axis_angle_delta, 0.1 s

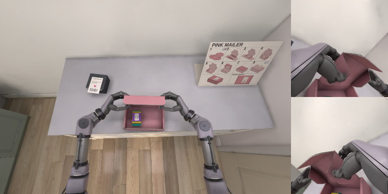R 436 -103 961, 15 97 -19, 98 -12 16, 42, tips 16 18 125, 23 75 125, 5 76 125, -13 75 121, -34 76 109. L 445 90 960, 5 -98 -19, -99 -2 -15, 43, tips 16 -17 124, 23 -76 126, 5 -75 126, -13 -76 122, -34 -76 110. Base. Camera 217 -2 1605, 36 -1 -93, -3 -100 0

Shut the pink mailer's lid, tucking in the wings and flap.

right position: -2.6 0.1 -2.5; rotation: -0.33 -0.93 0.14 12.5; gripper: 4.3; thumb: -0.1 -0.1 0.0; index: 0.0 0.0 0.0; ring: 0.0 0.0 0.0; little: 0.0 0.0 0.0
left position: -2.6 0.4 -2.3; rotation: 0.22 -0.96 -0.15 13.0; gripper: 4.4; thumb: 0.0 0.1 0.0; index: 0.0 0.0 0.0; ring: 0.0 0.1 0.0; little: 0.0 0.0 0.0
base: 0.0 0.0 0.0
